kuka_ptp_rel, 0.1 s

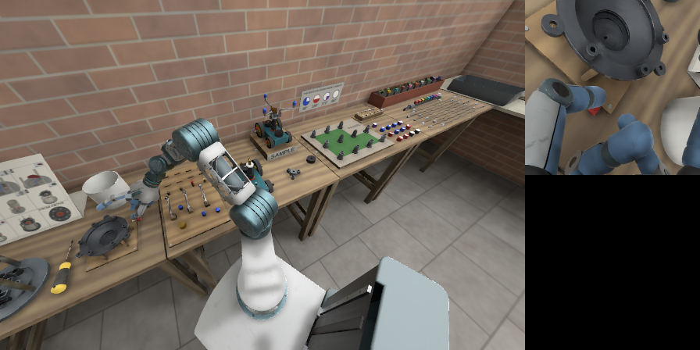R joints 46 -45 41 96 -43 17 46, 659 91 920, 29 65 -71, 91 -41 0, 25, tips 0 -22 158, 110 0 147, 0 22 158, 23 0 99. Torso joints 586. Base. Head -54 46. Camera -13 98 1558, 40 -56 -72, -81 -59 0

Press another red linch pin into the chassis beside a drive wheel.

PTP_REL {A1 -0.52, A2 -0.35, A3 -0.55, A4 0.43, A5 1.77, A6 0.47, A7 0.51}
GRIP(25.1)
SET_index({index_x 2.1, index_y 0.0, index_z -1.5})
